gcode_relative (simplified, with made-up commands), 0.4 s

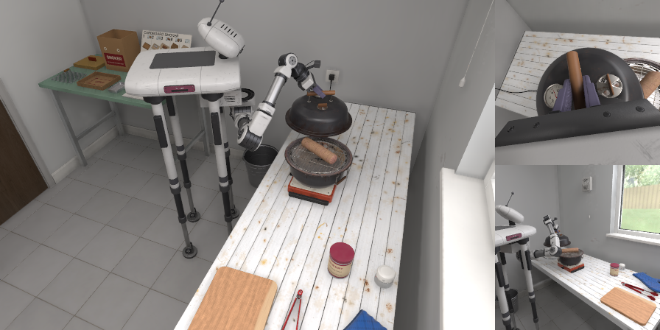R 604 -168 388, 71 0 -71, -3 -100 -3, 21. Base. Camera 248 -1571 1118, 0 78 -62, 100 -4 -4

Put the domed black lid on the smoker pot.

G91 G1 X-53.4 Y-43.4 Z-12.2 A-0.1 B0.0 C3.2 S0.5
